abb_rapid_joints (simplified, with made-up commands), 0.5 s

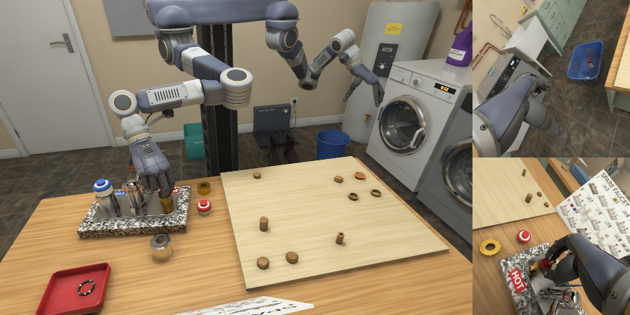R joints -14 75 97 105 -37 -98 -105, 433 -379 92, 0 0 -100, 97 23 0, 20, tips 15 28 125, 24 64 126, 6 62 126, -10 40 66, -21 39 60. L joints 99 48 -67 128 36 -101 35, 348 424 169, 0 0 -100, -80 -60 0, 96, tips 15 12 123, 21 -106 124, 4 -106 125, -13 -107 122, -28 -104 102. Torso joints 563. Base. Camera 1005 -417 539, -76 34 -55, 42 91 -2
T_ROB_R: MoveAbsJ [-13.9,74.7,97.1,105.3,-37.4,-97.5,-104.7], v10, fine, tool0;
T_ROB_R: g_MoveTo 19.7;
T_ROB_R: Set_thumb [15.2,27.9,124.8];
T_ROB_R: Set_index [24.2,63.5,125.6];
T_ROB_R: Set_middle [6.4,61.6,125.9];
T_ROB_R: Set_ring [-9.7,40.4,66.0];
T_ROB_R: Set_little [-21.4,39.2,59.6];
T_ROB_L: MoveAbsJ [98.9,48.2,-66.8,127.7,36.3,-101.3,35.0], v10, fine, tool0;
T_ROB_L: g_MoveTo 96.0;
T_ROB_L: Set_thumb [15.0,12.0,123.1];
T_ROB_L: Set_index [21.1,-105.7,124.2];
T_ROB_L: Set_middle [4.0,-106.2,125.3];
T_ROB_L: Set_ring [-12.5,-106.9,121.5];
T_ROB_L: Set_little [-28.1,-104.4,102.2];
Set_torso [563.3];
Set_base [0.0,0.0,0.0];

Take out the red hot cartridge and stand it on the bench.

T_ROB_R: g_MoveTo 0.0;
T_ROB_R: Set_thumb [15.3,34.0,123.6];
T_ROB_R: Set_index [23.7,53.8,125.2];
T_ROB_R: Set_middle [6.5,55.7,124.9];
T_ROB_R: Set_little [-20.8,39.2,59.0];
